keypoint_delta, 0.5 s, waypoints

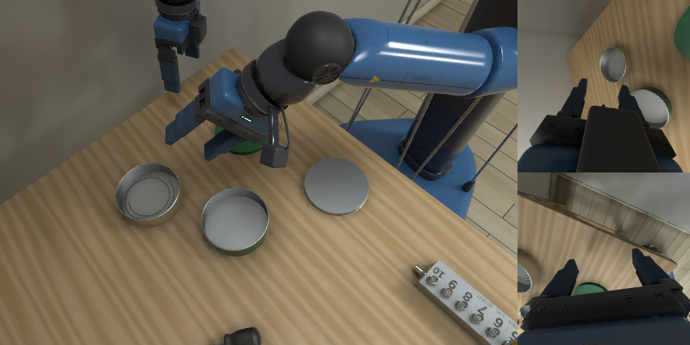R -172 536 540, -14 99 -8, 25 11 96, 94. L -114 447 307, -74 67 -7, 67 74 6, 57. Camera 605, -4 87 49, 100 5 0

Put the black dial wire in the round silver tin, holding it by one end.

done
